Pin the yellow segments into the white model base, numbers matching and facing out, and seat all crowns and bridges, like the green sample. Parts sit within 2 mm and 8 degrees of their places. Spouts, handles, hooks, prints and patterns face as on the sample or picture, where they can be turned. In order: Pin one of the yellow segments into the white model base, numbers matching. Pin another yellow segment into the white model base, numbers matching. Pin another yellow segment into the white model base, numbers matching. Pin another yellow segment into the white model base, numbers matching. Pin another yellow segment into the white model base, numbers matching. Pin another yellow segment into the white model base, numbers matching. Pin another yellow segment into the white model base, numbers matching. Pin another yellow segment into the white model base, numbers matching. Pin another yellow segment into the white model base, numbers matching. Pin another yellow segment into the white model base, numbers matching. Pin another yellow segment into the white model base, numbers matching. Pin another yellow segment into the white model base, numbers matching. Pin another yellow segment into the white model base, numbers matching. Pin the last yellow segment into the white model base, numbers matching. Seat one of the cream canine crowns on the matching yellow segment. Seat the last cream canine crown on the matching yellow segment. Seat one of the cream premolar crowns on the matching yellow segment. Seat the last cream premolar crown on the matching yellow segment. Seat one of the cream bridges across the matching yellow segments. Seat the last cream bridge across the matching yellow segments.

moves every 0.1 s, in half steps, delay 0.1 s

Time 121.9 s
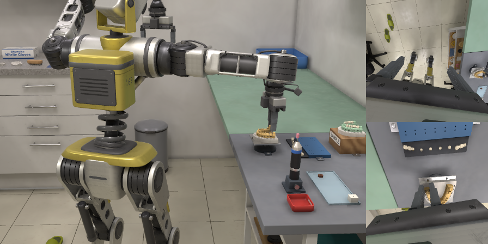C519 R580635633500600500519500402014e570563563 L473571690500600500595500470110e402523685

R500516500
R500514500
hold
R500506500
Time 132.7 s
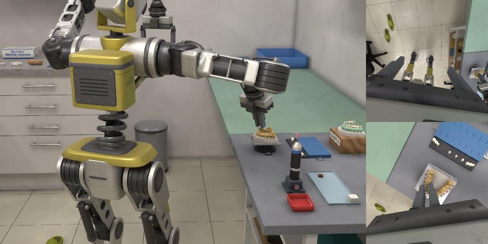C519 R570630630523594524572500431010e560566545 L473571690500600500595500470110e402523685

R583496483464446526500
R594500480458438526500
R597516476453434521500
R595536476448434515500
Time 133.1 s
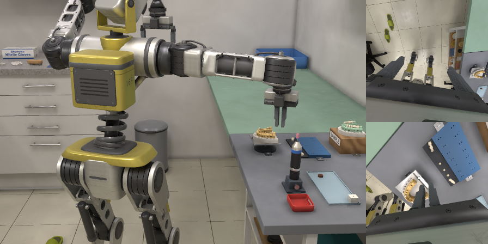C519 R588630626501600500594500466010e566563555 L473571690500600500595500470110e402523685

R577550477452440508500
R550558482460450502500
R526550488474468497500
R509534496488486497500
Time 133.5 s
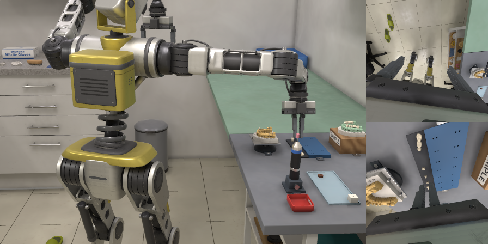C519 R603640622501595468600501506010e573563576 L473571690500600500595500470110e402523685

R502518499
R501508498
hold
hold
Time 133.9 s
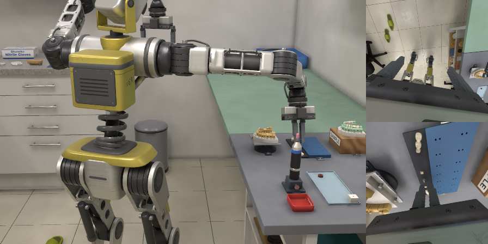C519 R603644621503594466600500510010e574565580 L473571690500600500595500470110e402523685

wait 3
R496508501
R492518500502502501500
R494520500
R498514499
